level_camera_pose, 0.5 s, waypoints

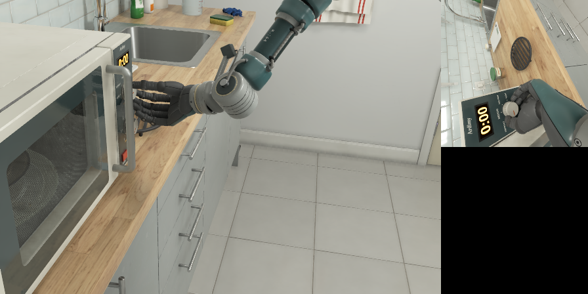R -156 391 994, -99 -15 4, -8 71 70, 34, tips 15 23 124, 21 72 126, 4 72 126, -13 65 121, -27 66 109. Base. Camera 1488, 2 46 89, 100 -4 0
R461598498401485504492571570034t500500500i500500500m500500500r500500500l500500500 B500500500

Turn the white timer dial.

R467611497401488502494557582052t500490500i500508500m500508500r500516500l500515500
